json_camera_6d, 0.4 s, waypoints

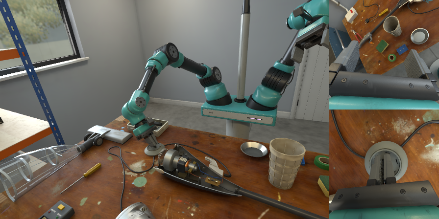R -53 161 870, 54 84 0, -62 40 -67, 5. L 486 -194 609, -40 89 -24, -21 17 96, 94. Camera 540, -11 -90 -41
{"right": {"position": [-0.053, 0.161, 0.870], "rotation": [0.564, -0.367, -0.740, -0.623, 0.400, -0.673], "gripper": 0.005}, "left": {"position": [0.486, -0.194, 0.609], "rotation": [-0.894, -0.433, -0.116, -0.207, 0.169, 0.964], "gripper": 0.094}}

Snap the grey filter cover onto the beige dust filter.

{"right": {"position": [-0.048, 0.109, 0.839], "rotation": [0.554, -0.362, -0.749, -0.635, 0.398, -0.662], "gripper": 0.000}, "left": {"position": [0.485, -0.194, 0.609], "rotation": [-0.894, -0.433, -0.116, -0.207, 0.169, 0.964], "gripper": 0.094}}
